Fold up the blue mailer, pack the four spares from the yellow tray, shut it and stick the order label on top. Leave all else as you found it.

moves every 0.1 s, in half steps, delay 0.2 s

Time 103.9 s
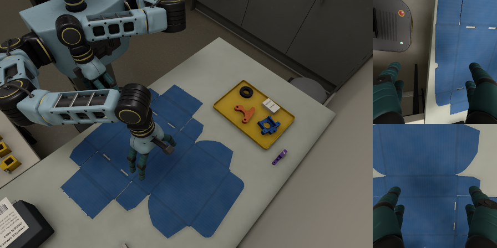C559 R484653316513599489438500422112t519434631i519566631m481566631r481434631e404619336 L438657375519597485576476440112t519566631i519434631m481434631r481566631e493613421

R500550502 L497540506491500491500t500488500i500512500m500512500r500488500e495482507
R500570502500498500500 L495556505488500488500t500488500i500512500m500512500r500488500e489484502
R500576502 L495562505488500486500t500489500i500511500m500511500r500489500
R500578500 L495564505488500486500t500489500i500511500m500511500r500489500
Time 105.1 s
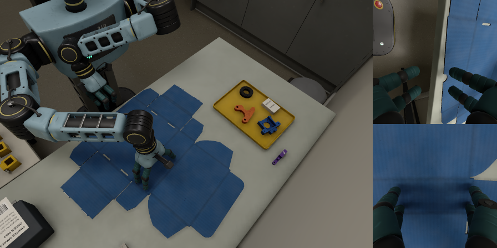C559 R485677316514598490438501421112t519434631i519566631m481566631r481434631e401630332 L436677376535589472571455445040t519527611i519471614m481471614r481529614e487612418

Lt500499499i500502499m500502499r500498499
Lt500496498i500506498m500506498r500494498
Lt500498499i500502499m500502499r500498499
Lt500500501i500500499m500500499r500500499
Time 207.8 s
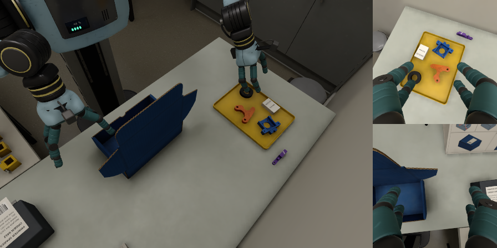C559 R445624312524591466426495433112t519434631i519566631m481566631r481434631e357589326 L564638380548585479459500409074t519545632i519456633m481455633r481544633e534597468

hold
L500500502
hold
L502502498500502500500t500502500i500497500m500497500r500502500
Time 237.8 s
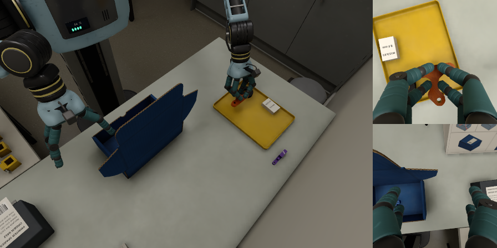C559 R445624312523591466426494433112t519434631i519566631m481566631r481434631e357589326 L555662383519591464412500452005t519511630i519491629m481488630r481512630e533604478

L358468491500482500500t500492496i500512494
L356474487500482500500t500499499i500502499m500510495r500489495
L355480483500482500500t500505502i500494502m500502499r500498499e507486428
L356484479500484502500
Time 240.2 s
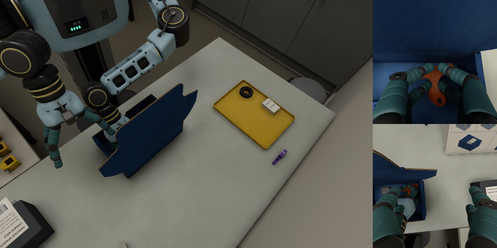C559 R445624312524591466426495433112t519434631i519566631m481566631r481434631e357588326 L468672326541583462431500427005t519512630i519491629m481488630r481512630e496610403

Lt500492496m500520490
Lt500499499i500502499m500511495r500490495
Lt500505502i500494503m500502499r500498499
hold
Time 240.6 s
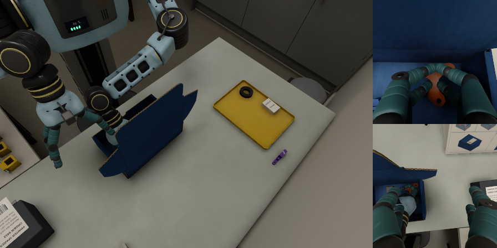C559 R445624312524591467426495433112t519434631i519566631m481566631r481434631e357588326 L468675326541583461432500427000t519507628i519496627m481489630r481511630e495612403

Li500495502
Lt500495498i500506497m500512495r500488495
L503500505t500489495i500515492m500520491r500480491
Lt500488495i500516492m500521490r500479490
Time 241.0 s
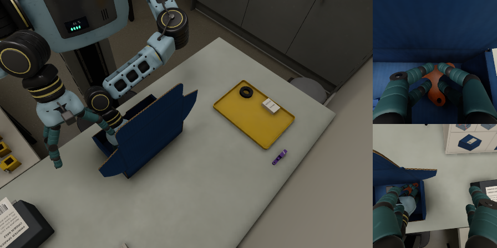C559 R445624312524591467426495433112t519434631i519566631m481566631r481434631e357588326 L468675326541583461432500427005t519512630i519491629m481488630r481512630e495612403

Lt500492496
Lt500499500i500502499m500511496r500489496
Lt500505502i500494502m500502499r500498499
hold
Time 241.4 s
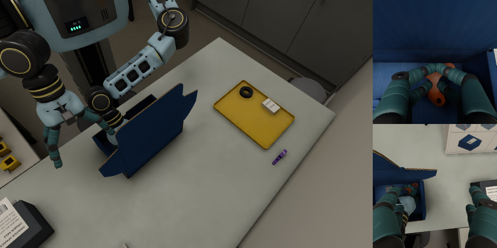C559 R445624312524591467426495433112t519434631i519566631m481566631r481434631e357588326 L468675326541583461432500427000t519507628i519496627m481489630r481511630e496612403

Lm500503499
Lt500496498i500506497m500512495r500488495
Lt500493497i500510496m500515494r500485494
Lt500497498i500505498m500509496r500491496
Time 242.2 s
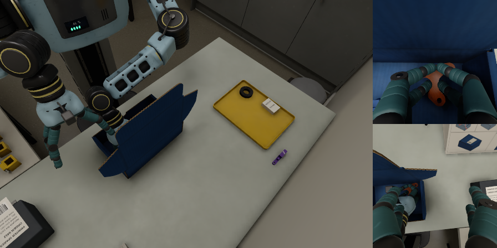C559 R445624312524591467426495433112t519434631i519566631m481566631r481434631e357588326 L469675326541583461432500427003t519511629i519492628m481487630r481513630e496612403

Lm500497500r500503500
Lt500499500
Lt500499500
hold
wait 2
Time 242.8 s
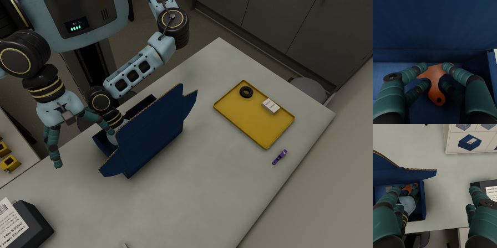C559 R445624312524591467426495433112t519434631i519566631m481566631r481434631e357588326 L469675326541583461432500427022t519519631i519481631m481481631r481519631e496612403

L499496504
L499490504
L499478504
L499446504
L497414506
L492390511
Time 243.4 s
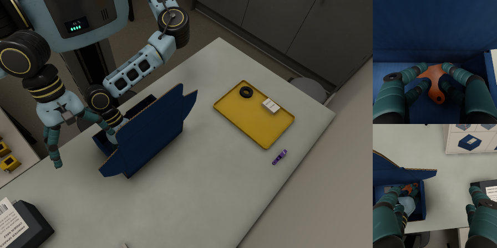C559 R445624312524591467426495433112t519434631i519566631m481566631r481434631e357588326 L468674326541583461432500427022t519519631i519481631m481481631r481519631e496611403

L490390515
L490420513
hold
L499482504
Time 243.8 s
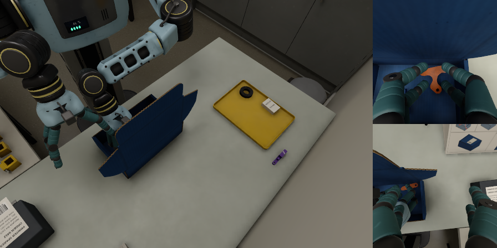C559 R445624312524591467426495433112t519434631i519566631m481566631r481434631e357588326 L467658327541583461431499427022t519519631i519481631m481481631r481519631e498604403

hold
hold
hold
L524498542500502500500t500507500i500493500m500493500r500507500
L550498581500504500500t500519500i500481500m500481500r500519500
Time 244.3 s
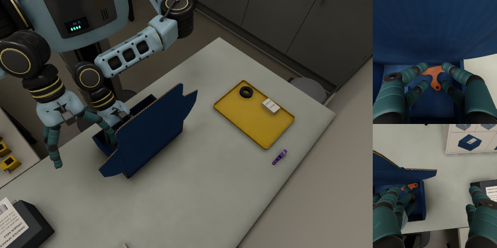C559 R445624311524591467426495433112t519434631i519566631m481566631r481434631e357588326 L467654328541583461431500427022t519519631i519481631m481481631r481519631e498602403

L571496613500506500500t500530500i500470500m500470500r500530500
L579496626t500532500i500467500m500467500r500533500
L578498632502506500500
L578498632
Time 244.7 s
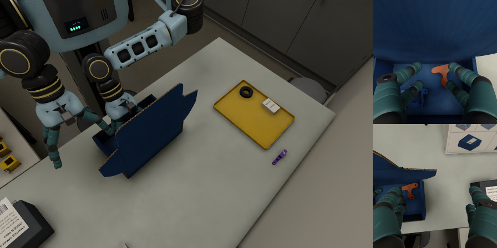C559 R445624311524591467426495433112t519434631i519566631m481566631r481434631e357588326 L473654337540583460430499428053t519536632i519466631m481466632r481534632e508601410

L578498632502506500500
L580498632
L583498629
L588500621502496498500
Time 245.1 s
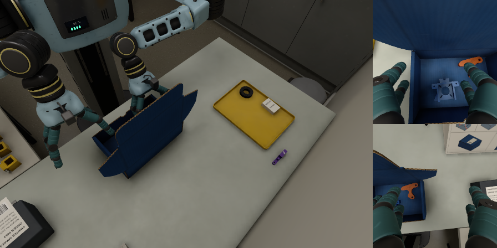C559 R445624311524591467426495433112t519434631i519566631m481566631r481434631e357588326 L485653357539582459428499431098t519557631i519443631m481443631r481557631e524600427

L599504605502482498500
L610506584502468498500
L619510566502458498500
L623510552502452498500
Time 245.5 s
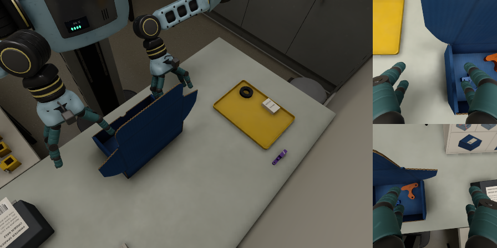C559 R445624312524591467426495433112t519434631i519566631m481566631r481434631e357588326 L499653376539582459429499430099t519557631i519442631m481443631r481558631e533600450

L625512540501450496500
L625512528501448496500
L627512516501448496500
L629512504501446496500
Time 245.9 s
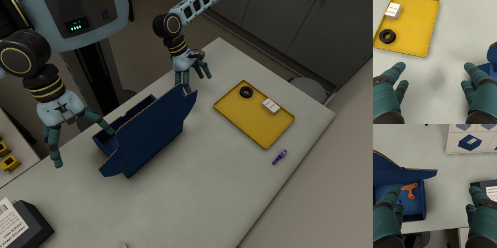C559 R445624312524591467426495433112t519434631i519566631m481566631r481434631e357588326 L519655386548582470447500415099t519557631i519442631m481443631r481558631e535601465

L630512497501448496500
L631512493499448496500
L631512491499448496500
L631512491499448496500e499502453
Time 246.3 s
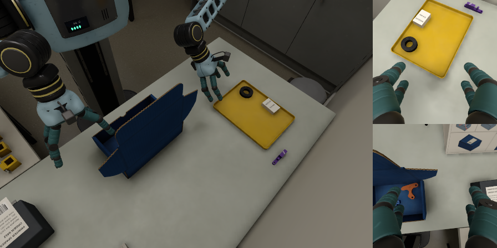C559 R445624312524591466426495433112t519434631i519566631m481566631r481434631e357588326 L540657387556582486474501404099t519557631i519442631m481443631r481558631e535602467

L631512491499448496500e499500445
L631510491499448496500
L631510491499448496500
L631510489499448496500
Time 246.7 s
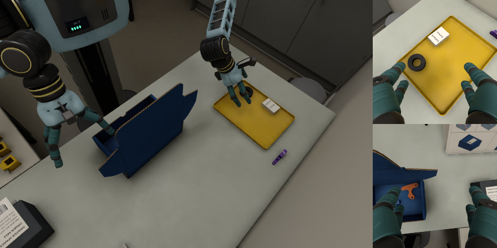C559 R445624312524591466426494433112t519434631i519566631m481566631r481434631e357588326 L561660386558581502502501400099t519557631i519442631m481443631r481558631e535603460

L631510489499450496500
L625510490497452495500
L588506494497466495500
L547502499
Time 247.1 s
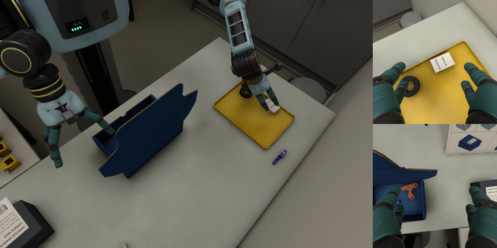C559 R445624312524591466426494433112t519434631i519566631m481566631r481434631e357589326 L582662385556581519531502405099t519557631i519442631m481443631r481558631e533605447

hold
hold
L500498500500500498500
hold
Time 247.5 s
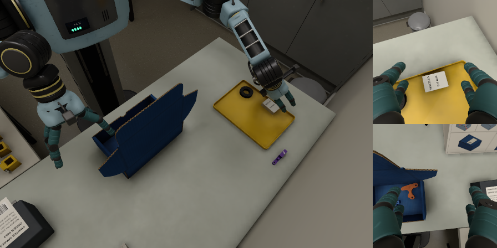C559 R445624312524591466426495433112t519434631i519566631m481566631r481434631e357589326 L593663384553580527545500411099t519557631i519442631m481443631r481558631e529607437

hold
hold
L500528502500490500500t500495500i500506500m500505500r500495500
L502554502500482500500t500489500i500512500m500511500r500489500
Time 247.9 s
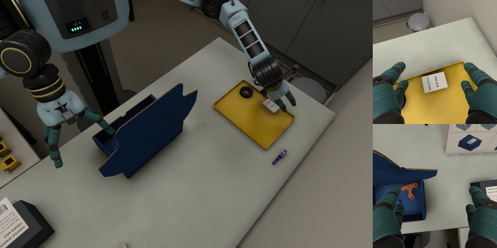C559 R445624312524591466426495433112t519434631i519566631m481566631r481434631e357589326 L594663384554580527545500411099t519557631i519442631m481443631r481558631e529607436

L502568502500482500500t500489500m500511500r500489500
L500562502t500489500i500511500m500511500r500489500
L498546502t500489500i500511500m500511500r500489500
L497528504t500489500i500512500m500511500r500489500
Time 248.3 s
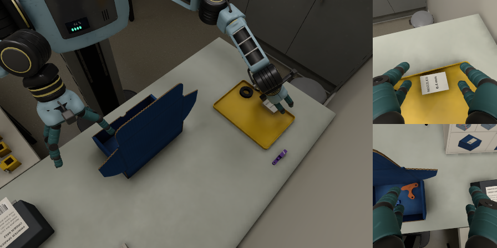C559 R445624312524591466426495433112t519434631i519566631m481566631r481434631e357589326 L594669384551580531551500414081t519548631i519451631m481450631r481550631e526610431

L497514504t500489500i500511500m500511500r500489500
Lt500495500i500505500m500509500r500490500
Lt500496500i500505500m500500499r500500499
Lt500498499m500503499r500497499
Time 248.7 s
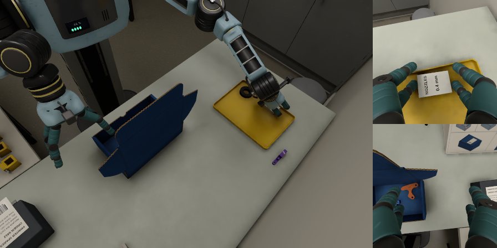C559 R445624312524591466426495433112t519434631i519566631m481566631r481434631e357589326 L594675384551580532553500415056t519536632i519463631m481462631r481538632e523614428

Lt500495499i500509499m500510499r500491499
Lt500492498i500514497m500516498r500484498
Lt500491498i500515496m500518497r500482497
Lt500503500i500496500m500505500r500494500
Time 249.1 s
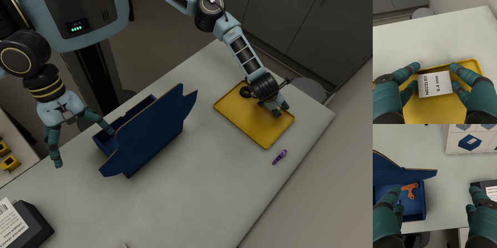C559 R445624312524591466426495433112t519434631i519566631m481566631r481434631e357589326 L594676384551580532553500415049t519532631i519467631m481463631r481537631e523614428

Lt500506501m500506500r500494500
Li500490502m500507500r500493500
L499490504m500508500r500491500
L499482504m500509500
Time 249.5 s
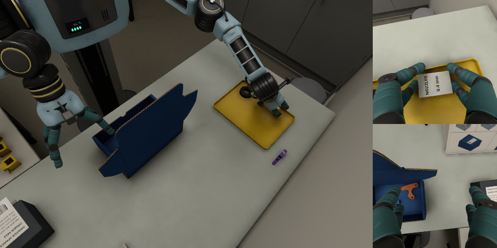C559 R445624312524591466426495433112t519434631i519566631m481566631r481434631e357589326 L594676384551580532553500415039t519529630i519474630m481464631r481536631e523614428

L499468504m500510499r500489499
L497458504m500511499r500489499
L497440504m500512499r500488499
L497432504m500513498r500487498
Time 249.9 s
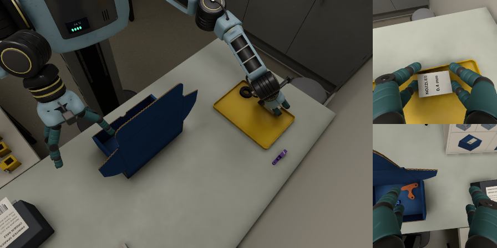C559 R445624312524591467426495433112t519434631i519566631m481566631r481434631e357589326 L594674384551580532553500415046t519531631i519469631m481464632r481536632e524613429

L498444502m500514498r500486498
Lm500515498
Lm500516498r500485498
Lm500517497r500484497
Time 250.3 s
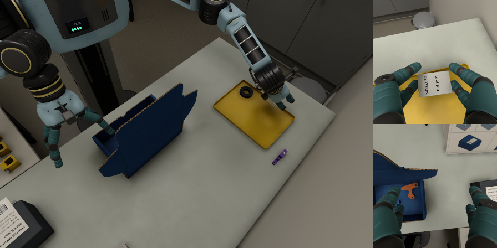C559 R445624312524591466426495433112t519434631i519566631m481566631r481434631e357589326 L594664384551580532553500415046t519531631i519469631m481464632r481536632e526608431

Lm500518497r500483497
hold
Lm500519497r500482497
Lm500520496r500481496
L495498503m500521496r500480496
hold
L495498503m500522495r500479495
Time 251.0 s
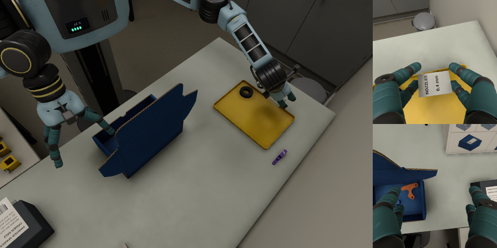C559 R445624312524591466426495433112t519434631i519566631m481566631r481434631e357589326 L594663384551580532553500415046t519531631i519469631m481464632r481535632e526608431

Lm500523495r500478496
Lm500524494r500478495
Lr500477495
Lm500525494r500476495
Lm500526494
L479496503500508500500t500498500i500503500m500510498r500491498
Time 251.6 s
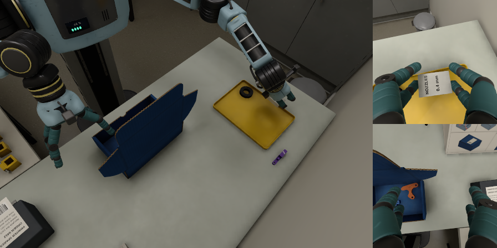C559 R445624312524591466426495433112t519434631i519566631m481566631r481434631e357589326 L594663384551580532553500415046t519531631i519469631m481465631r481535631e526607432

L444492505500522500500t500495499i500508499m500511498r500489498
L411490510500536500500t500491498i500514497m500516497r500484497
L386486514500544500500t500490498i500515496m500519496r500480496
L374486516500548500500t500493499i500511497
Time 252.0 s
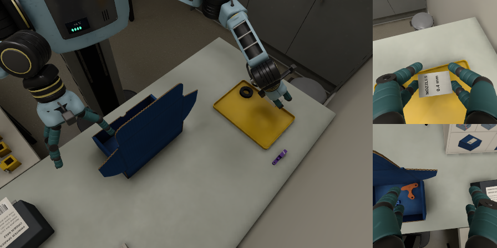C559 R445624312524591467426495433112t519434631i519566631m481566631r481434631e357589326 L590662384553580528547500412039t519528630i519473630m481464631r481536631e528607436

L370486516500550502500t500505502i500491502m500507500r500493500
L370486514500552502500m500508500r500492500
L370486514500552502500t500507502i500488503m500510500r500490500
L370486514502552502500m500512499r500488499
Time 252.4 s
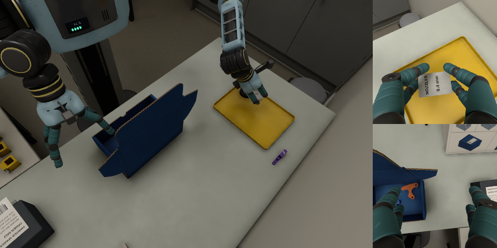C559 R445624312524591467426495433112t519434631i519566631m481566631r481434631e357589326 L571660385560579513522499402027t519524630i519480629m481464631r481536631e534604452

L370486514502552502500m500513499r500487499
L370486514502552502500m500514498r500486498
L370486514502552502500m500516498r500484498
L371486512502552502500m500517498r500483498e500490522
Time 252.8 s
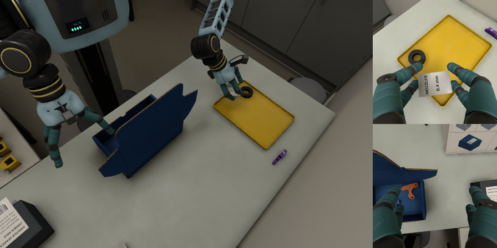C559 R445624312524591467426495433112t519434631i519566631m481566631r481434631e357589326 L550658387561579495493500400040t519528631i519472631m481464632r481536632e535603462

L371486506500552502500m500518497r500482497
L375488498500552502500m500520497r500481497
L377488486500552500500m500521496r500480497
L378488476502554500500m500522496r500479496
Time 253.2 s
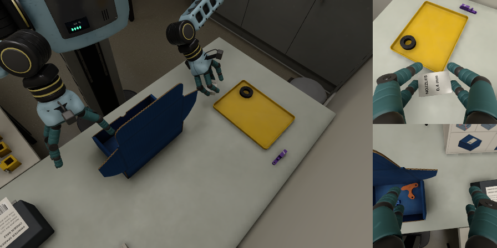C559 R445624312524591466426495433112t519434631i519566631m481566631r481434631e357589326 L530656388557579479465500406041t519528631i519472631m481464632r481535632e535602466

L377488468502554500500m500523495r500477496
L379490456500552500500m500524495r500476495e495488430
L382490439498546500500m500525494r500475495
L392494416496538497500m500527493r500474494
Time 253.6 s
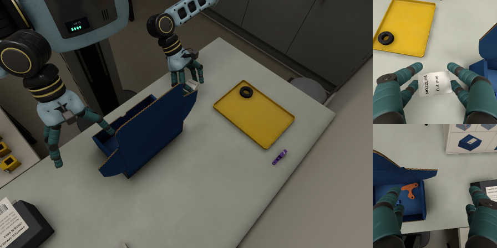C559 R445624312524591466426495433112t519434631i519566631m481566631r481434631e357589326 L511654383549579464440500420041t519528631i519472631m481465632r481535632e535601461

L406498394496526497500m500528493r500473494
L418500378494516497500m500529492r500472493
L428500369493510495500m500530492r500471492
L433510372491506494500m500531491r500470492
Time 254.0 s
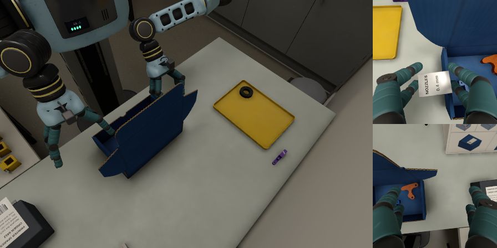C559 R445624312524591466426494433112t519434631i519566631m481566631r481434631e357588326 L496653372542578455426501433041t519528631i519472631m481465632r481535632e532600444

L446534382491498494500r500469491
L461562401492490497500m500532490r500468491
L482586434494482497500m500533490r500467490
L496596463496480499500m500534489r500466490
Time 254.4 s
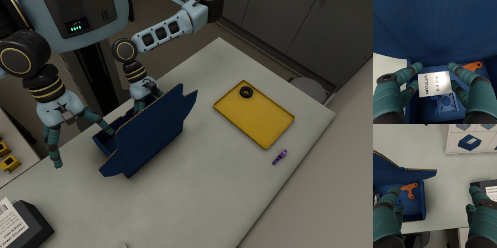C559 R445624312524591466426495433112t519434631i519566631m481566631r481434631e357588326 L485655351543576451424501435041t519528631i519472631m481465632r481535632e522602424

L502592486m500535488r500465489
L505574497m500536488r500464488
L504546501m500537488r500463488
L502522502m500538487r500462487
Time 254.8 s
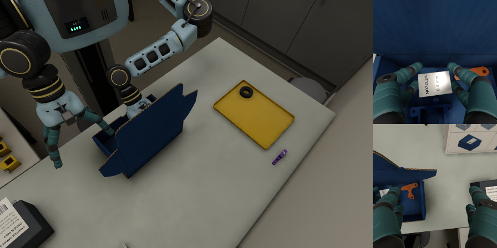C559 R445624311524591467426495433112t519434631i519566631m481566631r481434631e357588326 L483671342548575454431500428041t519528631i519472631m481466632r481535632e514610415

Lm500539486r500461486
hold
Lm500540485r500460485
Lm500541485r500459485
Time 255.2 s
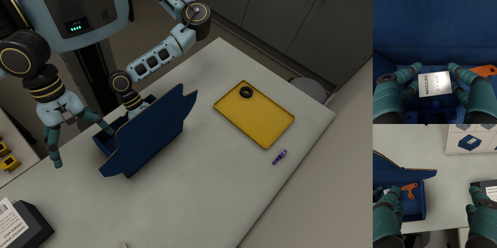C559 R445624312524591467426495433112t519434631i519566631m481566631r481434631e357588326 L483675342549574454431500427041t519528631i519472631m481466632r481535632e513613415

Lm500542484r500459484
Lr500458484
L504498503m500543484
Lm500543483r500457483
Lm500544483r500456483
hold
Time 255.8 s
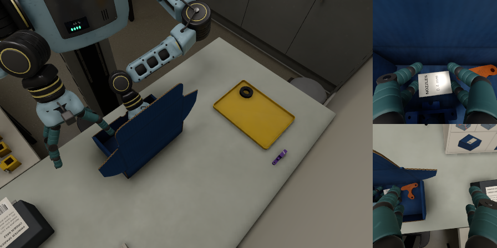C559 R445624311524591467426495433112t519434631i519566631m481566631r481434631e357588326 L484675342548574454431500427041t519528631i519472631m481466632r481534632e513613415

hold
Lt500511500i500489500m500535488r500465488
Lt500515500i500485500m500531491r500469491
Lm500529491r500471491
Lm500528492r500472492
L500500502m500526493r500474493
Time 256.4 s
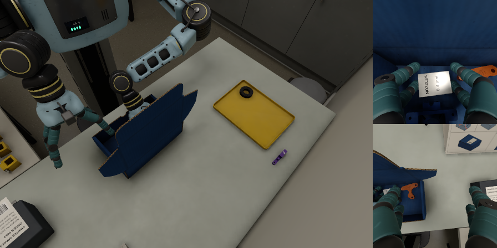C559 R445624312524591467426495433112t519434631i519566631m481566631r481434631e357588326 L484675342548574454431500427056t519537631i519465631m481465632r481535632e513613415

Lm500525493r500475493
Lm500524494r500477494
Lm500522494r500478494
Lm500521495r500480495
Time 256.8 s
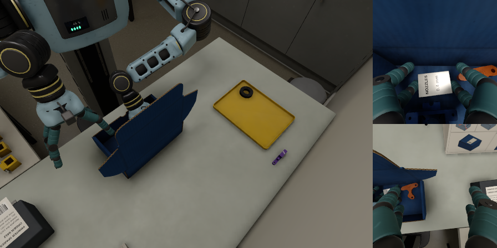C559 R445624312524591467426495433112t519434631i519566631m481566631r481434631e357588326 L484675342548574454431500427070t519543631i519457631m481465631r481535631e513613415

Lm500519496r500481496
Lm500518496r500482496
Lm500517497r500484497
Lm500515497r500485497
Lm500514498r500487498
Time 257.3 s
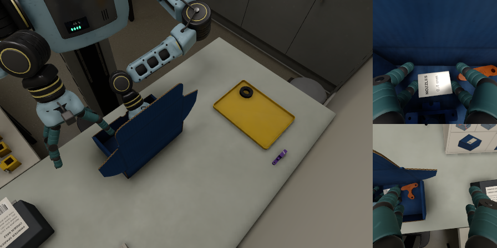C559 R445624312524591467426495433112t519434631i519566631m481566631r481434631e357588326 L484675342548574454431500427070t519543631i519457631m481464631r481536631e513613415

Lm500512498r500488498
Lm500511498r500489498
Lm500510499r500491499
Lm500508499r500492499
Lm500507499r500493499
Lm500506499r500495500
Lm500504499r500496500
Lm500503500r500497500
Lm500502500r500498500
Lm500501500r500499500
Lm500500501r500501500
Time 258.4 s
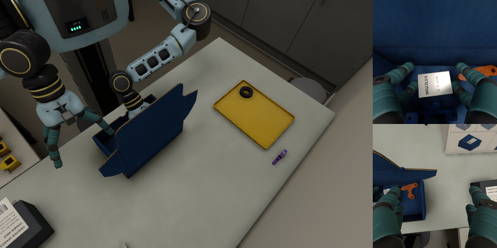C559 R445624312524591467426495433112t519434631i519566631m481566631r481434631e357588326 L484675342548574454431500427070t519543631i519457631m481464631r481537631e513613415

Lm500499500r500502500
Lm500498500r500503500
Lm500497500r500503500
Lm500495500r500504500
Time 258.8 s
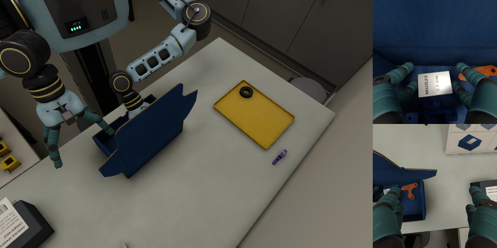C559 R445624312524591467426495433112t519434631i519566631m481566631r481434631e357588326 L484675342548574454431500427070t519543631i519457631m481462631r481538631e513613415

Lr500504500
hold
hold
L502496502
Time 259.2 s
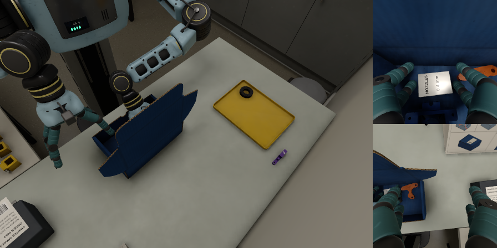C559 R445624312524591467426495433112t519434631i519566631m481566631r481434631e357588326 L484675342548574454431500427070t519543631i519457631m481458631r481541631e513613415

L502490502
L499472504
L497438506
L495408507
L490388513
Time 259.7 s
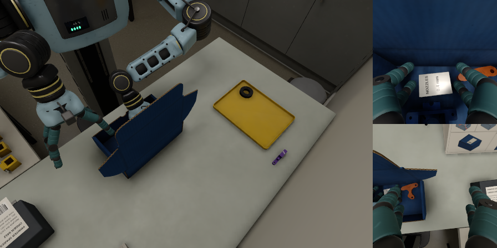C559 R445624312524591467426495433112t519434631i519566631m481566631r481434631e357588326 L484674342548574454431500427070t519543631i519457631m481457631r481543631e513612415

L488396514
L490428513
L495462507
hold
